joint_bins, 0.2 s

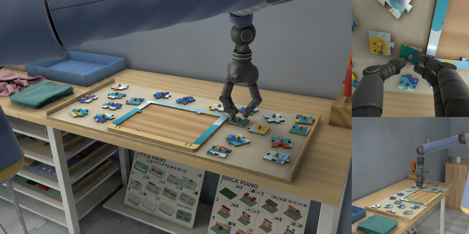R joints 101 39 -114 89 -74 9 36, 846 -306 49, 0 0 -100, -23 97 0, 18, tips 0 -21 177, 15 20 178, -15 20 178. Torso joints 604. Camera -133 -891 570, 67 60 -43, 65 -76 -4

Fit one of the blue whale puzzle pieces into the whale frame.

129 127 124 128 131 129 129 32 128 128 128 128 128 128 128 128 128 128
